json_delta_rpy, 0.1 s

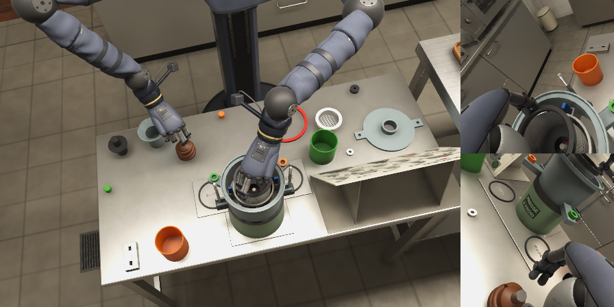R 336 -327 130, 0 -1 -100, 93 38 0, 31, tips 15 24 124, 24 70 125, 6 70 125, -10 40 67, -21 39 59. L 607 -178 253, 0 -2 -100, -66 75 -2, 89, tips 15 3 125, 24 -101 125, 6 -100 125, -10 -43 56, -22 -42 50. Base. Camera 1023 -286 1178, -47 7 -88, 32 94 -9

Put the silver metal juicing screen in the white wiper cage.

{"right": {"grip": 0.34}, "left": {"position": {"x": -0.9, "y": 0.2, "z": -3.1}, "grip": 0.77}}
